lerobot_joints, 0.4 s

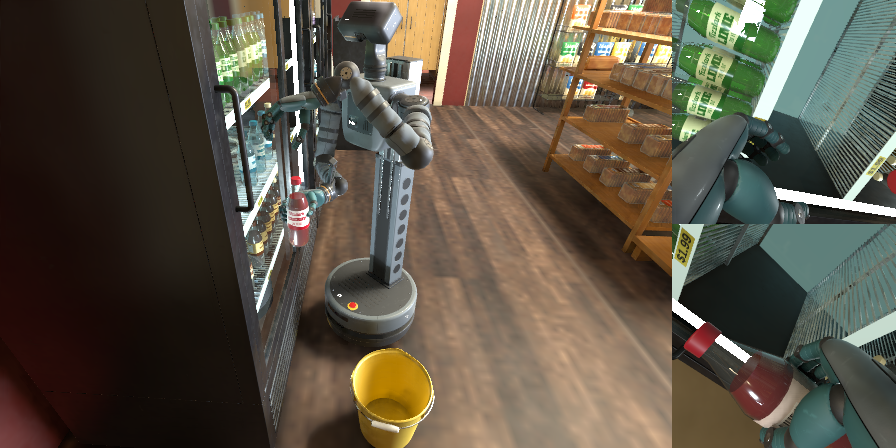R joints 14 1 -62 93 -68 -59 165, 473 110 862, 74 67 -6, 68 -74 1, 54, tips 15 12 124, 21 80 125, 4 81 125, -13 84 121, -27 82 109. L joints 78 43 -39 110 69 -81 -8, 506 119 1096, 50 6 -86, -52 82 -25, 55, tips 15 -11 125, 21 -82 125, 4 -82 125, -12 -82 121, -27 -84 109. Torso joints 658. Camera 990 876 1411, -55 -63 -54, -75 66 0
{"right_j1.pos": 14.3, "right_j2.pos": 0.9, "right_j3.pos": -61.8, "right_j4.pos": 93.4, "right_j5.pos": -68.1, "right_j6.pos": -58.7, "right_j7.pos": 165.1, "right_grip.pos": 56, "right_thumb_x.pos": 14.7, "right_thumb_y.pos": 11.6, "right_thumb_z.pos": 124.3, "right_index_x.pos": 21.2, "right_index_y.pos": 79.9, "right_index_z.pos": 125.1, "right_middle_x.pos": 3.7, "right_middle_y.pos": 81.2, "right_middle_z.pos": 125.0, "right_ring_x.pos": -13.2, "right_ring_y.pos": 83.6, "right_ring_z.pos": 121.4, "right_little_x.pos": -27.2, "right_little_y.pos": 81.8, "right_little_z.pos": 109.0, "left_j1.pos": 78.3, "left_j2.pos": 43.1, "left_j3.pos": -39.3, "left_j4.pos": 109.6, "left_j5.pos": 69.0, "left_j6.pos": -81.4, "left_j7.pos": -7.8, "left_grip.pos": 58, "left_thumb_x.pos": 14.9, "left_thumb_y.pos": -11.4, "left_thumb_z.pos": 124.6, "left_index_x.pos": 20.8, "left_index_y.pos": -81.7, "left_index_z.pos": 125.5, "left_middle_x.pos": 3.7, "left_middle_y.pos": -81.5, "left_middle_z.pos": 125.2, "left_ring_x.pos": -12.4, "left_ring_y.pos": -82.1, "left_ring_z.pos": 121.3, "left_little_x.pos": -27.2, "left_little_y.pos": -83.8, "left_little_z.pos": 108.9, "t1.pos": 657.6}

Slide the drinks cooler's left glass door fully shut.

{"right_j1.pos": 14.3, "right_j2.pos": 0.9, "right_j3.pos": -61.8, "right_j4.pos": 93.5, "right_j5.pos": -68.0, "right_j6.pos": -58.7, "right_j7.pos": 164.9, "right_grip.pos": 41, "right_thumb_x.pos": 17.8, "right_thumb_y.pos": 50.5, "right_thumb_z.pos": 114.3, "right_index_x.pos": 21.1, "right_index_y.pos": 60.0, "right_index_z.pos": 122.0, "right_middle_x.pos": 4.0, "right_middle_y.pos": 70.3, "right_middle_z.pos": 122.3, "right_ring_x.pos": -11.2, "right_ring_y.pos": 77.6, "right_ring_z.pos": 121.4, "right_little_x.pos": -27.2, "right_little_y.pos": 78.8, "right_little_z.pos": 110.0, "left_j1.pos": 78.5, "left_j2.pos": 42.3, "left_j3.pos": -43.1, "left_j4.pos": 110.4, "left_j5.pos": 65.5, "left_j6.pos": -87.3, "left_j7.pos": 10.1, "left_grip.pos": 57, "left_thumb_x.pos": 15.0, "left_thumb_y.pos": -12.2, "left_thumb_z.pos": 124.0, "left_index_x.pos": 20.7, "left_index_y.pos": -81.8, "left_index_z.pos": 125.0, "left_middle_x.pos": 4.2, "left_middle_y.pos": -81.6, "left_middle_z.pos": 124.7, "left_ring_x.pos": -12.4, "left_ring_y.pos": -82.1, "left_ring_z.pos": 121.3, "left_little_x.pos": -27.2, "left_little_y.pos": -83.9, "left_little_z.pos": 108.9, "t1.pos": 658.5}
